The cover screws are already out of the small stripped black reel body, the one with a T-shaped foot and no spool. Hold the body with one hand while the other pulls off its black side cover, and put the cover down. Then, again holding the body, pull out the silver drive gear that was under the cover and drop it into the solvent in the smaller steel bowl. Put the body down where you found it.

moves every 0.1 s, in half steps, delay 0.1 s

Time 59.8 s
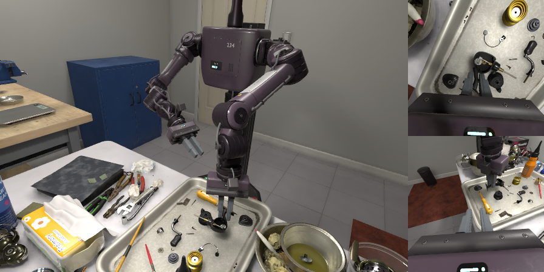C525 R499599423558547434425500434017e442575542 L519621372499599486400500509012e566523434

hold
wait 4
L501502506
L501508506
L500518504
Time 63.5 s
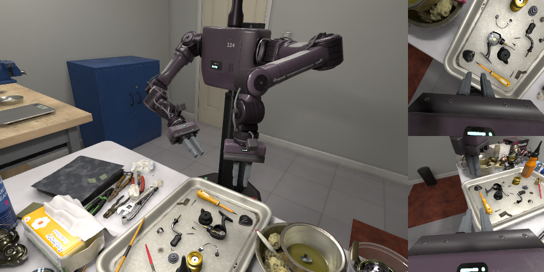C525 R499599423558547434425500434017e442575542 L530602387499599486400500509019e591511435

L499498503
hold
hold
hold
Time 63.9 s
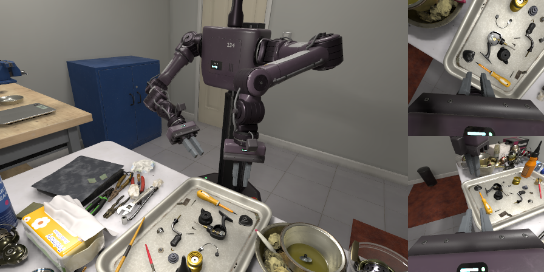C525 R499599423558547434425500434017e442575542 L530602387499599486400500509019e591512435

done
